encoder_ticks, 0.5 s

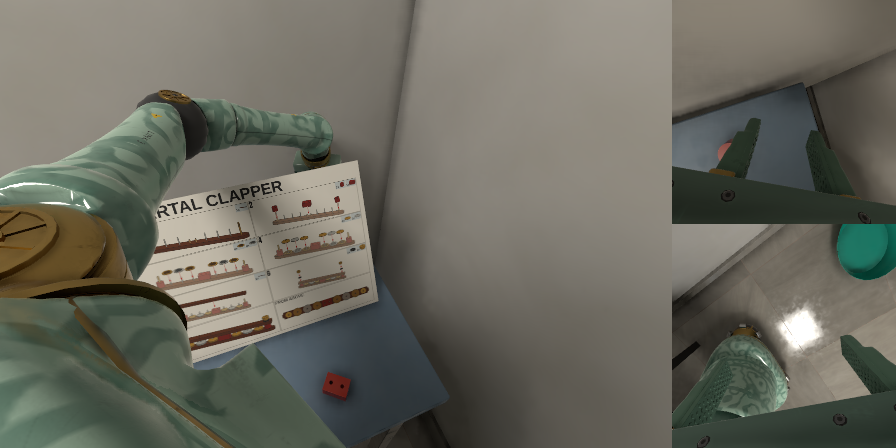R joints 34 -5 116 116 115 120 63, 47 -493 764, -1 0 -100, -72 -69 1, 110. L joints 83 57 -103 63 97 -62 63, 562 527 881, 25 17 -95, 55 -84 -1, 47. Torso joints 364. Base. Head 43 46. Camera 116 55 1402, 51 48 -72, 68 -73 0
2431,1992,3370,3363,3361,3417,2769,110,2995,2696,873,2762,3155,1343,2764,47,364,0,0,2048,2538,2568

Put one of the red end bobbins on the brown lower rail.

2431,1992,3370,3362,3361,3417,2769,110,2981,2772,868,2856,3112,1369,2789,47,364,0,0,2048,2537,2568
